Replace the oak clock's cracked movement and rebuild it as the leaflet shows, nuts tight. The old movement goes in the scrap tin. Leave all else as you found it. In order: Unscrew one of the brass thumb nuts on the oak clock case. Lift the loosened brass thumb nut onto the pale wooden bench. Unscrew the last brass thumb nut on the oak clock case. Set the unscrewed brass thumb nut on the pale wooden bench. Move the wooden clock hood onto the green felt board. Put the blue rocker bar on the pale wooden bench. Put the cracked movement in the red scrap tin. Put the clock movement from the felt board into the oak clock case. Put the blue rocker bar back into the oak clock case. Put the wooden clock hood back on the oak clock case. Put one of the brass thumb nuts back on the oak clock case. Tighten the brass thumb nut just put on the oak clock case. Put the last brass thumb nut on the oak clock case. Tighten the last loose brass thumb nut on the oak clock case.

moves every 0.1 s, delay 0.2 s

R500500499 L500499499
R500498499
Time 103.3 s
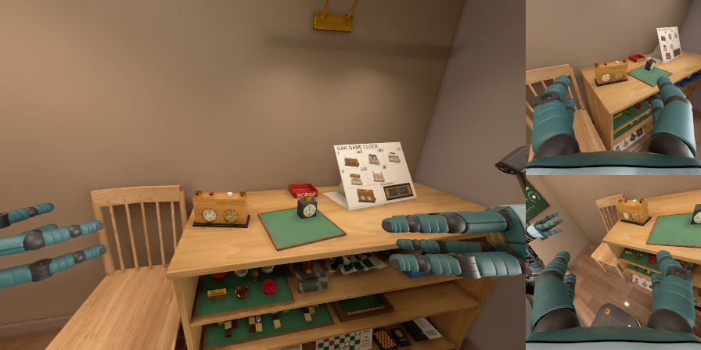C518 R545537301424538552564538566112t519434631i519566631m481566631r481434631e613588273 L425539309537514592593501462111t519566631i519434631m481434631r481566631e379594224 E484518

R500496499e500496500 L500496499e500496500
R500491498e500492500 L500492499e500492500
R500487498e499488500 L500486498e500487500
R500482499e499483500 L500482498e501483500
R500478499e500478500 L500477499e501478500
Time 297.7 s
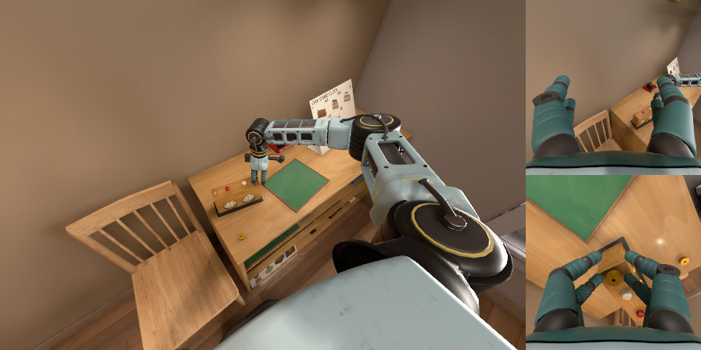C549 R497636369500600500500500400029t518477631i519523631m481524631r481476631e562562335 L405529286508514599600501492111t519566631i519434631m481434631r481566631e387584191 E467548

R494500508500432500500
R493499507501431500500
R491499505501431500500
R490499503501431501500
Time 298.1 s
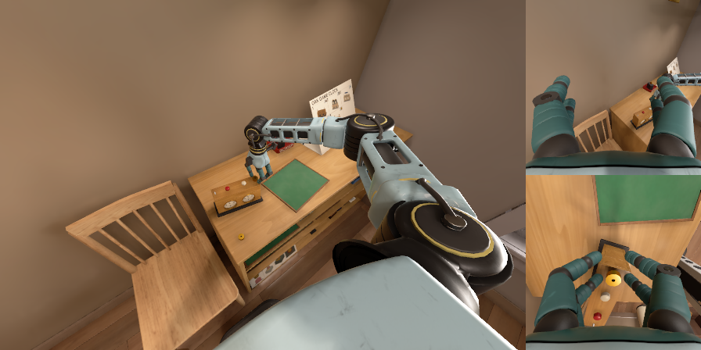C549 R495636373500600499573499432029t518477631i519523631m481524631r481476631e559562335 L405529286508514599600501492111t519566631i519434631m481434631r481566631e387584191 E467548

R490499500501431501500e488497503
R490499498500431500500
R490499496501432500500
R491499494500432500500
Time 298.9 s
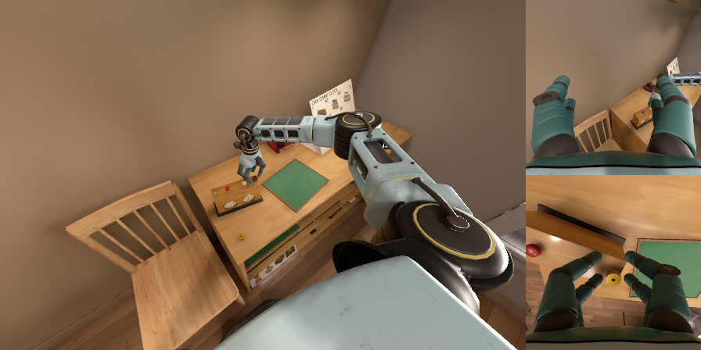C549 R488636372500600500565500576029t518477631i519523631m481524631r481476631e553562336 L405529286508514599600501492111t519566631i519434631m481434631r481566631e387584191 E467548

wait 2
R501499499500500500500
hold
R501500499t500511500i500489500m500489500r500511500
hold
R501501500500501500500t500503500i500497500m500497500r500503500
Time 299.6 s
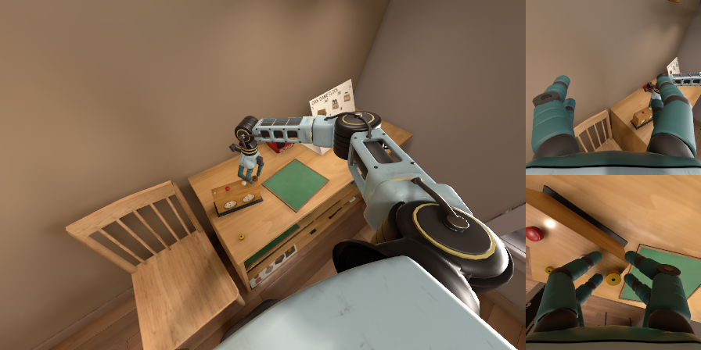C549 R488636372500600500555500584029t518477631i519523631m481524631r481476631e553562337 L405529286508514599600501492111t519566631i519434631m481434631r481566631e387584191 E467548

R501500500t500502498i500495498m500495498r500505498
R501500500500502500500t500503497i500492496m500490496r500510496
Rt500507497i500489495m500487495r500513495
R501500500500502501500t500505498
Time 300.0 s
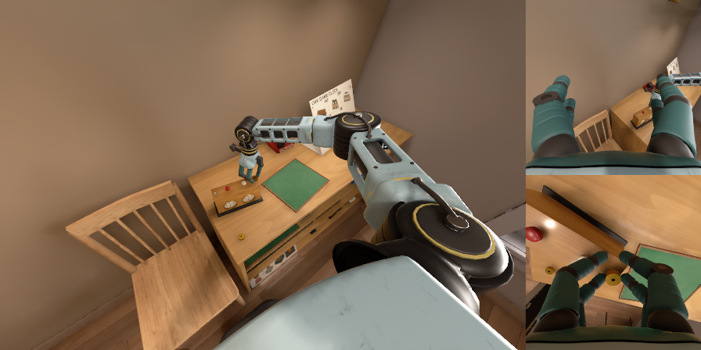C548 R488636372500600500555500583015t518484631i519516631m481518631r481481631e553562337 L405529286508514599600501492111t519566631i519434631m481434631r481566631e387584191 E467548

R501499500500503501500
R503499501500516500500i500499500m500489496
R505499504500536500500
R508500505500555500500
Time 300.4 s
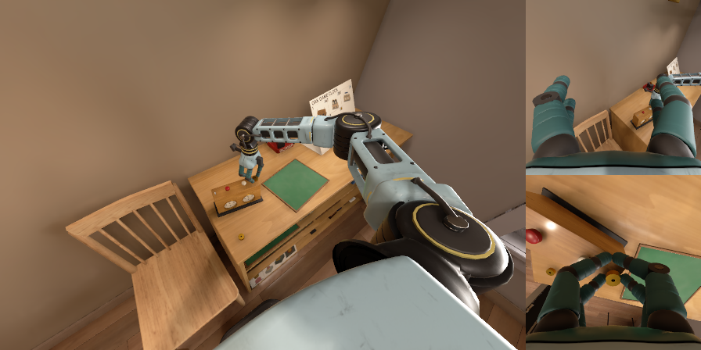C549 R488636372500600500557500582000t518491628i519506626m481517630r481482631e553562337 L405529286508514599600501492111t519566631i519434631m481434631r481566631e387584191 E467548

R510500505500564500500
R511500503500567500500
R512500501500568500500
R512500499500568500500e509496499
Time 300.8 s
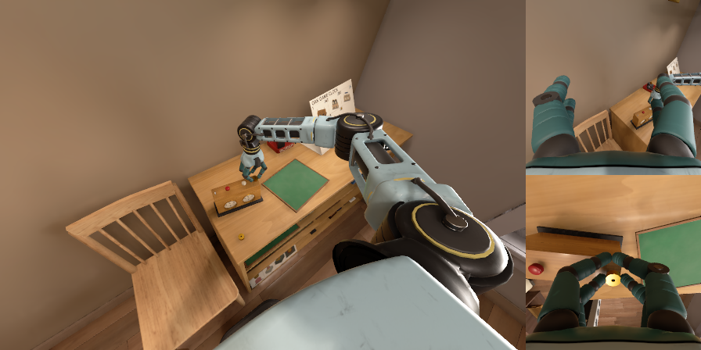C549 R490637373500600500587500550000t518491628i519506627m481517630r481482631e554562336 L405529286508514599600501492111t519566631i519434631m481434631r481566631e387584191 E467548

R511500497500568500500e508498499
R511499494500568500500e509498499
R509499492500568499500
R508500491500568499500
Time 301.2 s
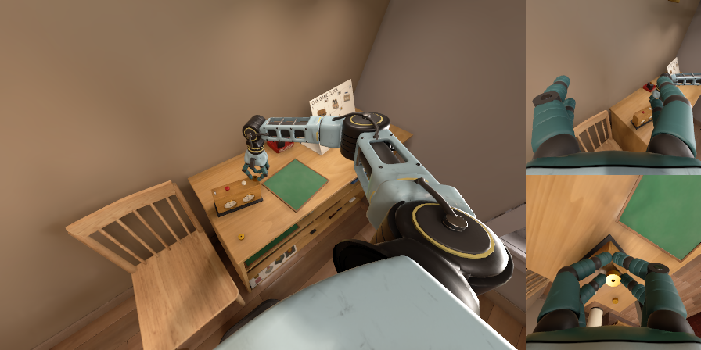C549 R494637374499600500592501462000t518491628i519506627m481517630r481482631e558562336 L405528286508514599600501492111t519566631i519434631m481434631r481566631e387584191 E467548

R506500490500568500500
R504500489500569500500
R502500488499569500500
R500500489499568500500
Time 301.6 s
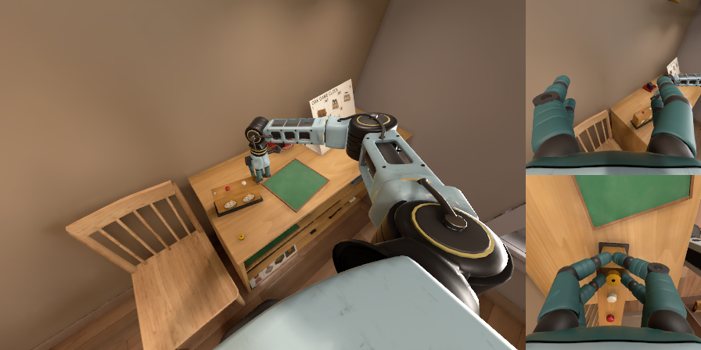C549 R496636371500600501536501407000t518491628i519506627m481517630r481482630e561562335 L405528286508514599600501492111t519566631i519434631m481434631r481566631e387584191 E467548

R497500489499568500500e499500500
R495500490500568500500e496500501
R493500491500568500500e495500501
R492500493500568501500
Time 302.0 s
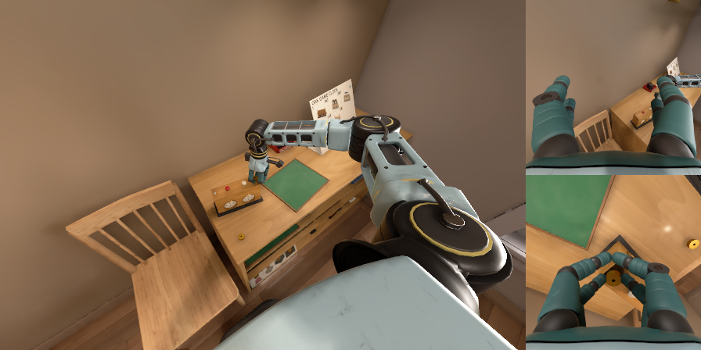C549 R496637367501600500456500410000t518491628i519506627m481517631r481483630e563563335 L405528286508514599600501492111t519566631i519434631m481434631r481566631e387584191 E467548

R491500495500569501500
R492500497500556501500
R495500498499535500500
hold
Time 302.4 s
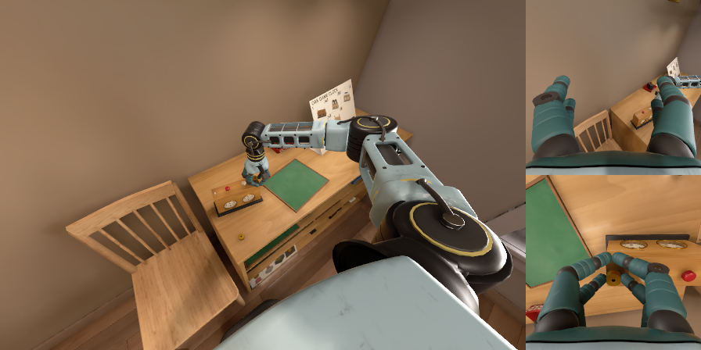C548 R493637365500600500404500471000t518491628i519506627m481517631r481483630e561563335 L405529286508514599600501492111t519566631i519434631m481434631r481566631e387584191 E467548

hold
hold
hold
hold
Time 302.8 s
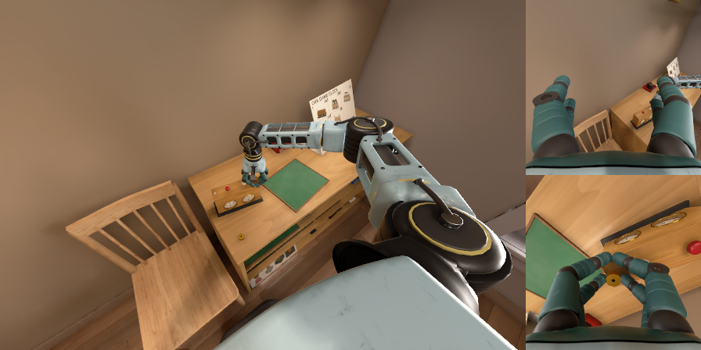C549 R492637365500600499400500501000t518491628i519506627m481517631r481483630e560564335 L405529286508514599600501492111t519566631i519434631m481434631r481566631e387584191 E467548

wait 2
R501498499500498500500t500499500m500489496r500511496
R502497499500493500500t500496502i500505502m500494498r500506498
R505497500500474500500t500490503i500513504m500501500r500499500
R509498501501453500500t500487503i500516504m500505501r500495501
R511499503501438500500i500513503m500506501r500494501
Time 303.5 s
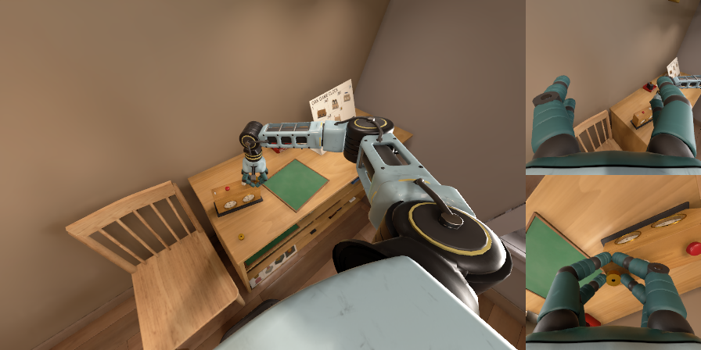C549 R492637364500600499400500498001t518490628i519506627m481518631r481483630e560564335 L405529286508514599600501492111t519566631i519434631m481434631r481566631e387584191 E467548

R511499505500432500500i500508501m500506500
R509500507500430500500m500503500r500497500e503494500
R507500509500430500500m500501500r500499500
R504499510500430500500m500499500
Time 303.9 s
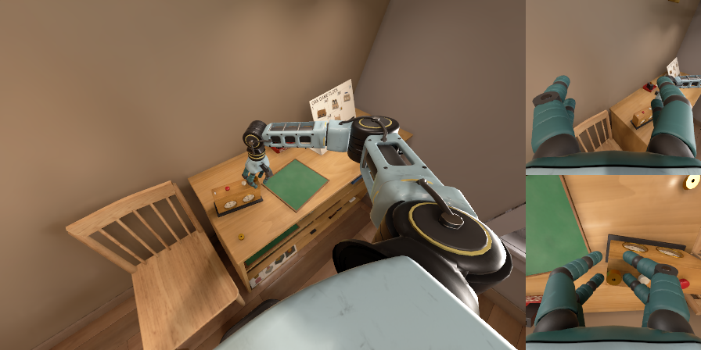C548 R495636366500600500421500439028t518477631i519521631m481523631r481477631e562563335 L405529286508514599600501492111t519566631i519434631m481434631r481566631e387584191 E467548

R502499510500430500500
R500499510501430500500
R498499510501430500500
R496499509501430500500
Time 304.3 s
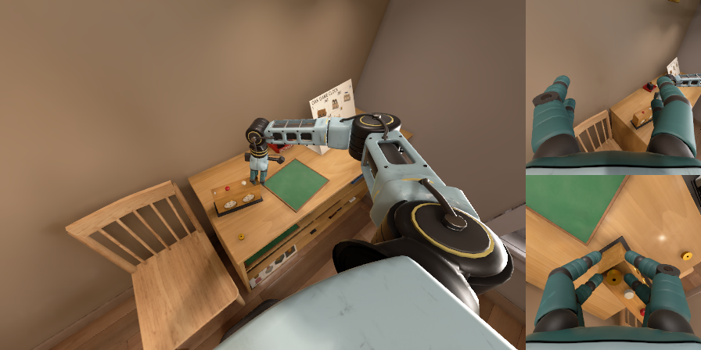C549 R497636369500600499492500400030t518477631i519523631m481523631r481476631e562562335 L405528286508514599600501492111t519566631i519434631m481434631r481566631e386584191 E467548

R494499508501430500500
R492499506501430500500
R491499504500430500500
R490500502500430500500e487499502
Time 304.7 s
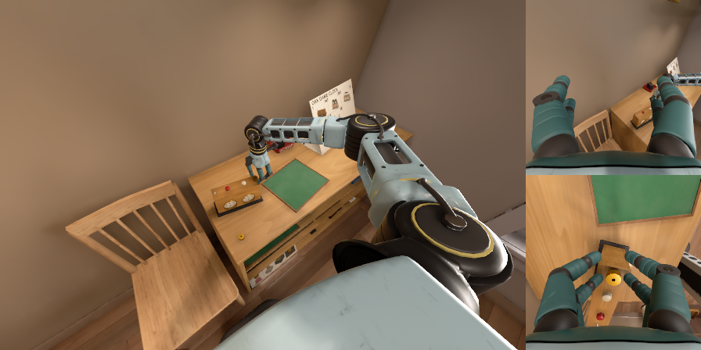C549 R495636373500600500569500428030t518477631i519523631m481523631r481476631e559562335 L405528286508514599600501492111t519566631i519434631m481434631r481566631e386584191 E467548

R490500500500430500500e488497502
R489499498501430501500
R491499496501434501500
R494499496500453500500
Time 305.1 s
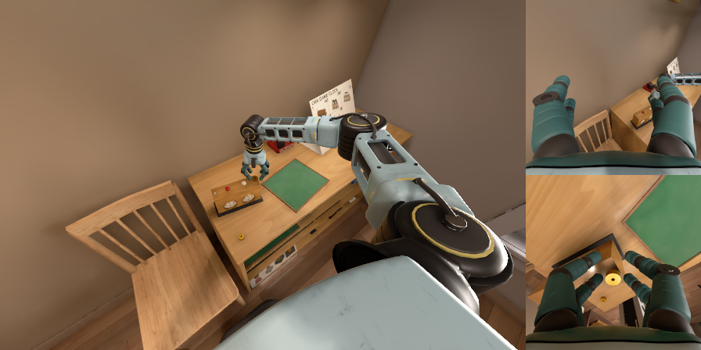C549 R492636374500600500600500503030t518477631i519523631m481523631r481476631e555562336 L405529286508514599600501492111t519566631i519434631m481434631r481566631e387584191 E467548

R498499497500476500500
R500499499500492500500
hold
hold
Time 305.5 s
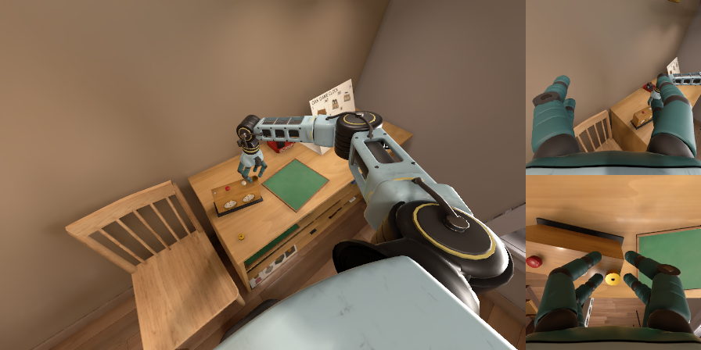C549 R489636373500600500580500560030t518477631i519523631m481523631r481476631e554562336 L405528286508514599600501492111t519566631i519434631m481434631r481566631e387584191 E467548

R501501499500501500500t500506500i500494500m500494500r500506500
Rt500503500i500498500m500498500r500502500
R501501499500502500500t500505499i500493498m500492498r500508498
Rt500505500i500495500m500495500r500505500
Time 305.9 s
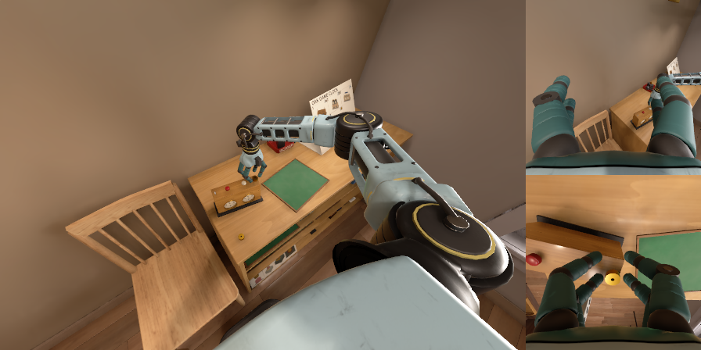C549 R489636373500600500579500561026t518479631i519521631m481521631r481478631e554562336 L405528286508514599600501492111t519566631i519434631m481434631r481566631e387584191 E467548

Rt500505500r500505500
R501499499500501500500i500497501m500501501r500499501
R501500500500503500500t500504500i500496501r500499500
R502500500500508500500t500502499i500497499m500495498r500506498
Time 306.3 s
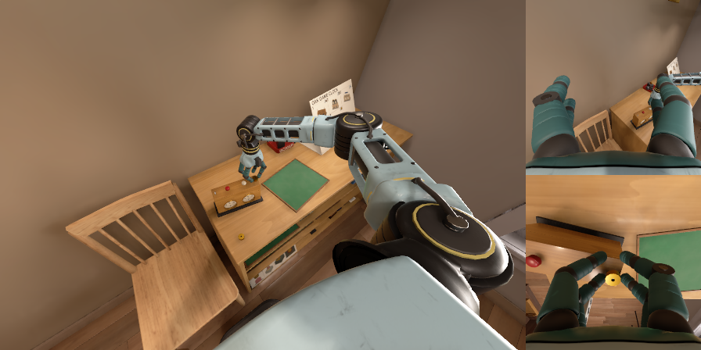C549 R489636373500600500580500560015t518485631i519516631m481518631r481481632e554562336 L405528286508514599600501492111t519566631i519434631m481434631r481566631e387584191 E467548

R504500501500526500500t500505498i500493497m500489496r500512496
R508499502500547500500t500506497i500489495m500485495r500516495
R511499502500562500500i500491496m500486495r500515495
R512499500501568500500r500514495
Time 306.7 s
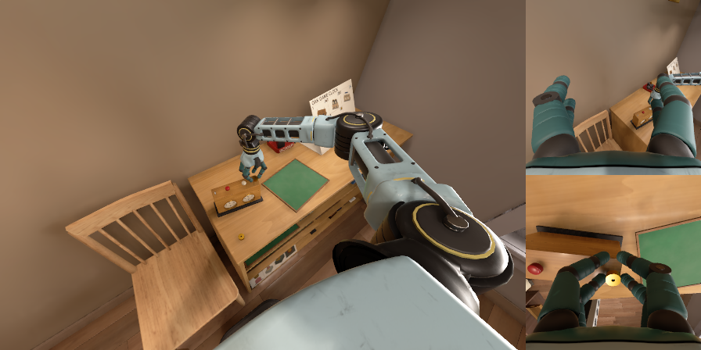C549 R490636373500600500590500544006t518489630i519511630m481517631r481482631e554562336 L405528286508514599600501492111t519566631i519434631m481434631r481566631e387584191 E467548

R512499498501569500500i500498499
R511500496500569500500t500499501i500502501m500491497r500510497
R510500494500569500500t500496501i500506502m500495498r500505498e509499498
R509500492500570500500t500497501i500504502m500493498r500507498e507498499
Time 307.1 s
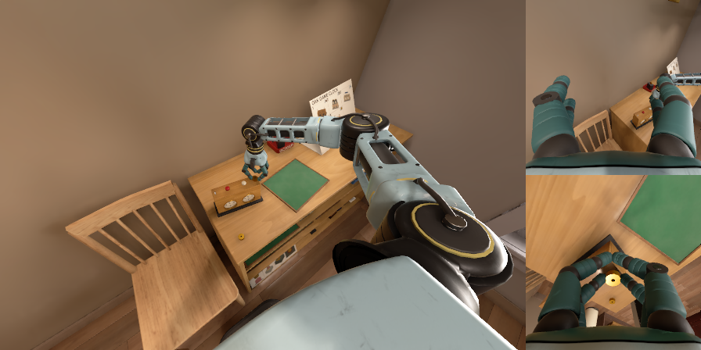C549 R494636374500600501594500467000t518492628i519506628m481517631r481482631e557562336 L405528286508514599600501492111t519566631i519434631m481434631r481566631e387584191 E467548

R508500490500570500500t500501499i500498499m500488496r500512496e507498499
R505500489500570500500t500504499i500494498m500486495r500514495e506499499
R503500488499570500500i500494497r500514495
R501499488499570500500t500502499
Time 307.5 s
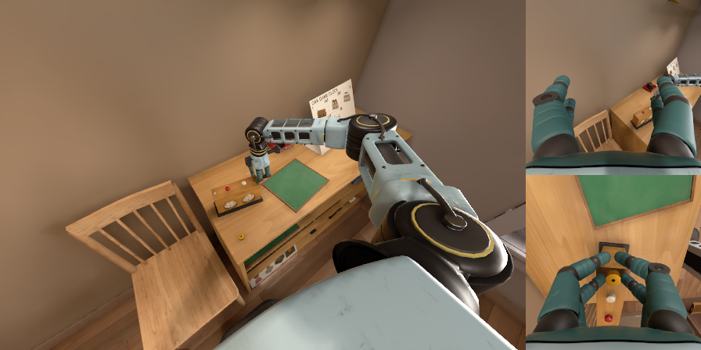C549 R496637371500600501538501408002t518490629i519508629m481517631r481482631e561562335 L405529286508514599600501492111t519566631i519434631m481434631r481566631e387584191 E467548

R499499489499569500500i500498499
R497500489500569500500t500496501i500506502m500495498r500505498
R494500490500570500500
R493500492500570500500t500498501i500504501m500493497r500507497
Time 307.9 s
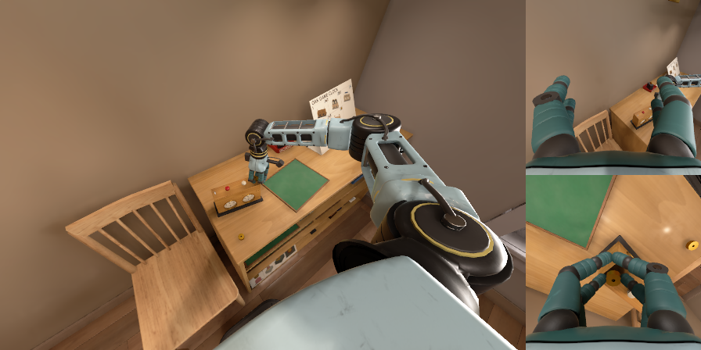C549 R496636367501600500458500409000t518492628i519505627m481517631r481483631e562562335 L405528286508514599600501492111t519566631i519434631m481434631r481566631e386583191 E467548

R491500494500570501500t500503500i500497499m500487496r500512496e491502502
R491500496500566501500t500504498i500493497m500485495r500514495e491501502
R494499497500546501500
R497499499500524500500t500502499i500496498m500486495
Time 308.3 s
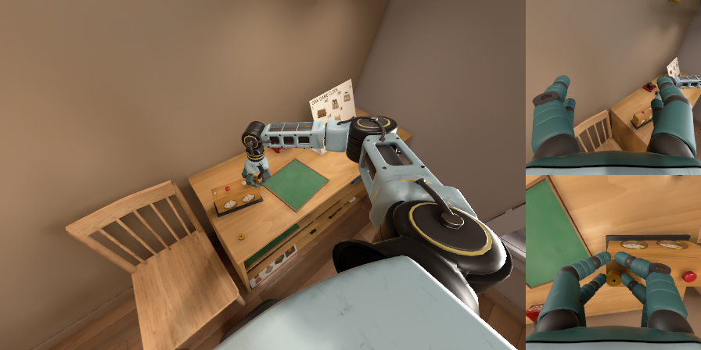C549 R493637365501600500404501471002t518490629i519509628m481518631r481483631e561563335 L405528286508514599600501492111t519566631i519434631m481434631r481566631e387584191 E467548

Ri500498499
R501499499500502500500t500496502i500506503m500495499r500505499
hold
Rt500497501i500504502m500492498r500507498
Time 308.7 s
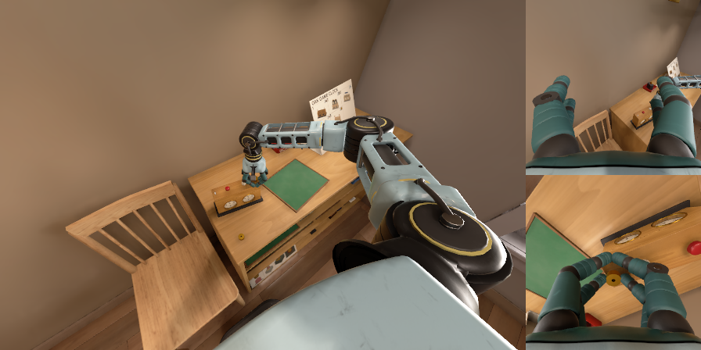C549 R492637365501600500400501501000t518492628i519506627m481517631r481483631e560563335 L405529286508514599600501492111t519566631i519434631m481434631r481566631e387584191 E467548

Rt500503499i500497498m500487495r500512496
Rt500505498i500493497m500485495r500514495
Ri500494497
Rt500502499m500486495
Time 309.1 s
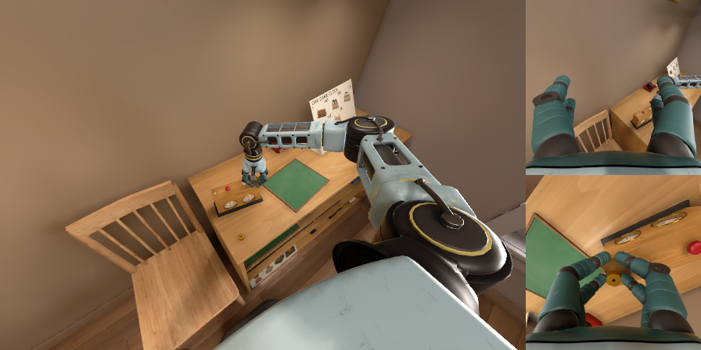C549 R492637364500600500400500501002t518490629i519509629m481518631r481483631e560563335 L405529286508514599600501492111t519566631i519434631m481434631r481566631e387584191 E467548

R501499499500499500500t500500499i500499499m500487495r500512495
R501499499500498500500t500494501i500506501m500494497r500505497
R503498500500487500500t500488502i500514503m500502499r500497499
R507498500500466500500t500486503i500517504m500505500r500494500
R510498502500446500500m500506500r500494501
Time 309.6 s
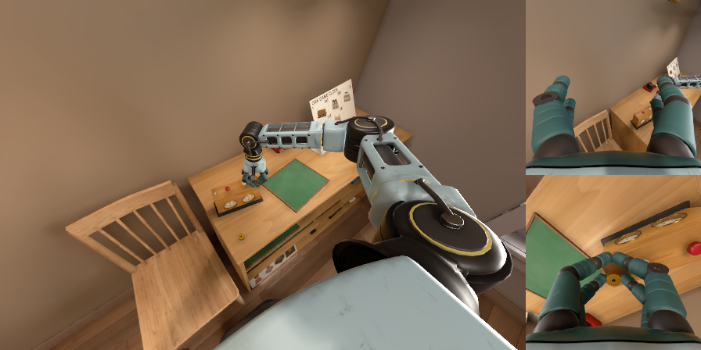C549 R492637364500600500400500500000t518491628i519506627m481518631r481483631e560563335 L405529286508514599600501492111t519566631i519434631m481434631r481566631e387584191 E467548

R511499504500435500500
R509500506500431500500m500502500r500498500
R508500507500431500500
R506500508500431500500e499496501
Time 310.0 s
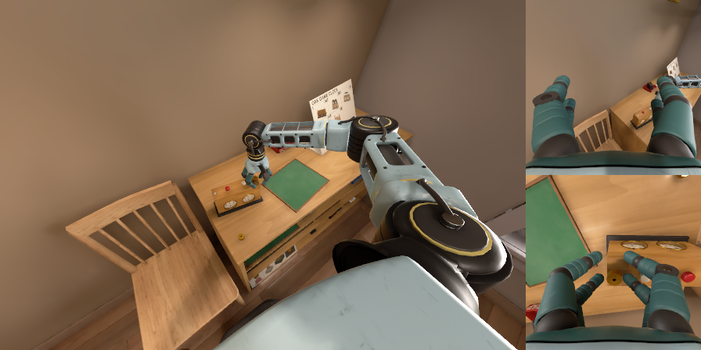C549 R495636365500600500413500450028t518477631i519522631m481523631r481477631e562563335 L405529286508514599600501492111t519566631i519434631m481434631r481566631e387584191 E467548

R504499510500431500500
R502499510501431500500
R499499510501431500500
R497499510501431500500
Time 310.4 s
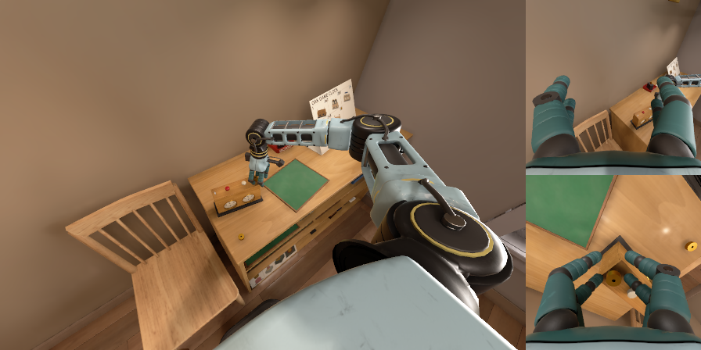C549 R497636368500600500478500402030t518477631i519523631m481524631r481477631e562562335 L405528286508514599600501492111t519566631i519434631m481434631r481566631e386584191 E467548

R495499509500431500500
R493499507500430500500
R492499506501430500500
R491499504501431500500
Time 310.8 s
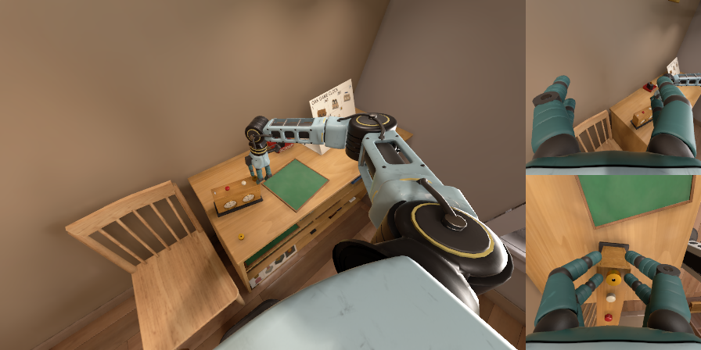C549 R496636372500600500557500418030t518477631i519523631m481524631r481477631e560562335 L405528286508514599600501492111t519566631i519434631m481434631r481566631e386583191 E467548

R490499502501431500500e488498502
R490500499500431500500e488497502
R490499497500431501500
R492500496500441501500
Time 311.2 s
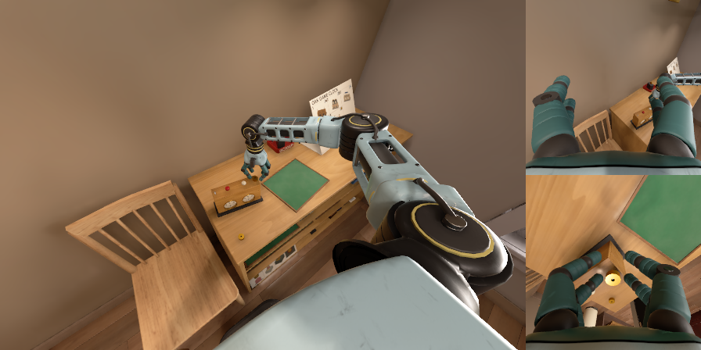C549 R493636374500600500599500487030t518477631i519523631m481524631r481477631e556562336 L405528286508514599600501492111t519566631i519434631m481434631r481566631e386583191 E467548

R495499497500463501500
hold
hold
hold
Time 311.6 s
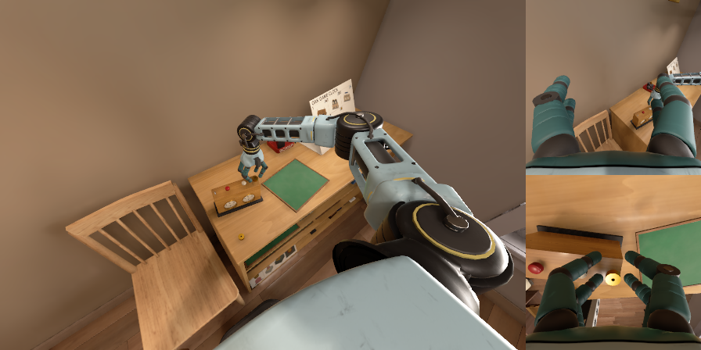C549 R490636373500600500584500555030t518477631i519523631m481524631r481477631e554562336 L405528286508514599600501492111t519566631i519434631m481434631r481566631e387584191 E467548

R501500499501500500500
hold
hold
R501499499
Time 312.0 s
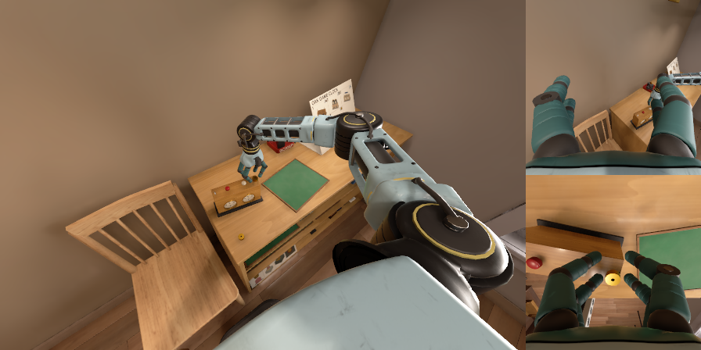C549 R489636373500600500582500558030t518477631i519523631m481524631r481477631e554562336 L405528286508514599600501492111t519566631i519434631m481434631r481566631e387584191 E467548

Rt500511500i500489500m500490500r500510500
Rt500503499i500496499m500496499r500503499
R501500499500501500500t500503500i500497500m500497500r500502500
Rt500505500i500495500m500495500r500499500
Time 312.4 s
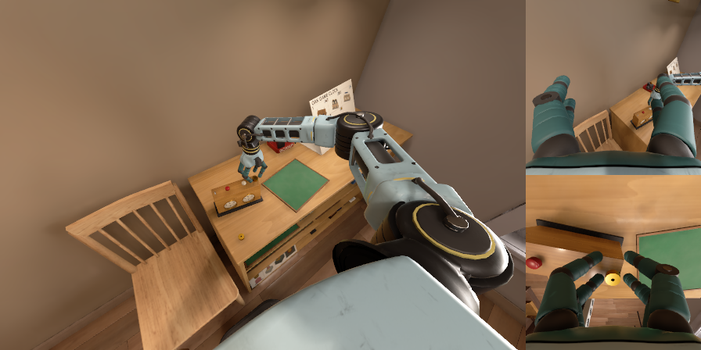C549 R489636373500600500582500558022t518481631i519520631m481520631r481480631e554562336 L405528286508514599600501492111t519566631i519434631m481434631r481566631e387584191 E467548

R501500500500502500500t500504500i500496500m500496500
Rt500505500i500495500m500496500r500499500
R501499499500502500500t500501499i500498499m500498499r500503499
R501499499500503500500t500503498i500494497m500493497r500508498
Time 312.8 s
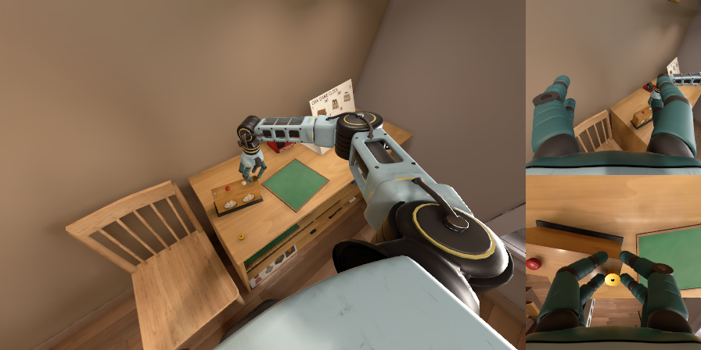C549 R489636373500600500583500556013t518486631i519515631m481517631r481480631e554562336 L405528286508514599600501492111t519566631i519434631m481434631r481566631e387584191 E467548

R502499500500514500500t500506497i500490495m500488495r500513496
R505500501500534500500i500490496m500487495r500513496
R509500502500553500500
R511499501500564500500i500497499
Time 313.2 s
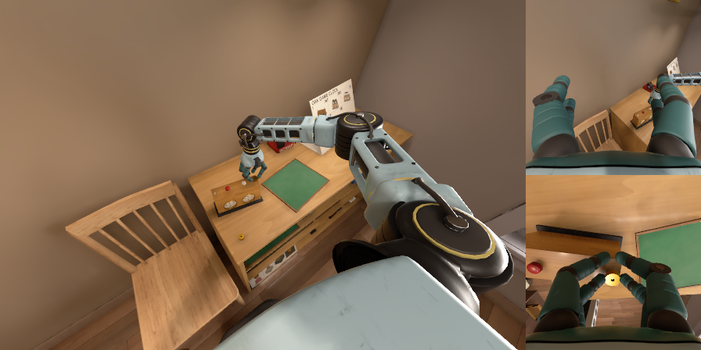C549 R490636373500600500588500548002t518490629i519508628m481516631r481481630e554562336 L405528286508514599600501492111t519566631i519434631m481434631r481566631e387584191 E467548

R512499499500568500500
R511499497500569500500t500496502i500506502m500496499r500503499
R511500495500569500500e508499499
R509500493500569500500t500497501i500504502m500495498r500504499e509499498
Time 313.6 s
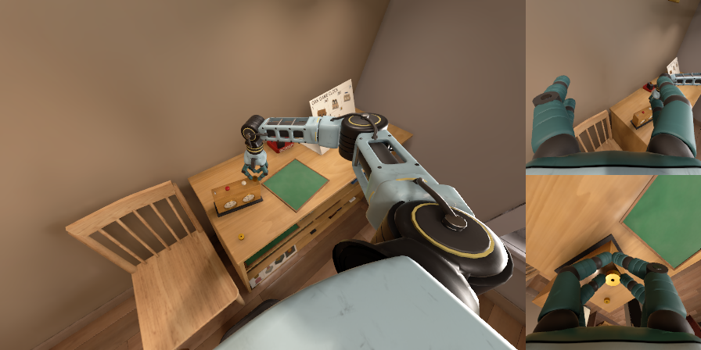C549 R493636374500600500597500476000t518491628i519505627m481516631r481482630e556562336 L405528286508514599600501492111t519566631i519434631m481434631r481566631e387584191 E467548

R508500491500569500500t500503499i500497499m500489496r500510497e507499499
R506500490500569500500t500505498i500493497m500487495r500512496e506499499
R504500489500569500500
R502500489500569500500i500496498
